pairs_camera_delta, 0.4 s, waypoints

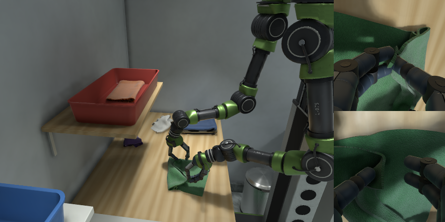R 80 255 1228, 34 87 36, 94 -28 -21, 35, tips 0 -26 146, 12 26 147, -12 26 147. L 114 318 1064, -42 80 43, -90 -43 -9, 0, tips 0 8 145, 12 -3 147, -12 -3 146. Base. Camera 806, 0 -90 -43

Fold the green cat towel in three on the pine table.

R: position x=-4 y=+1 z=+0 grip=-17 thumb thumb_x=+0 thumb_y=+9 thumb_z=+0 index index_x=+0 index_y=-9 index_z=+0 middle middle_x=+0 middle_y=-9 middle_z=+0 | L: position x=+0 y=+0 z=+0 thumb thumb_x=+0 thumb_y=-31 thumb_z=-21 index index_x=+0 index_y=+27 index_z=-17 middle middle_x=+0 middle_y=+23 middle_z=-14 | base forward=+0 left=+0 turn_left=+0.0
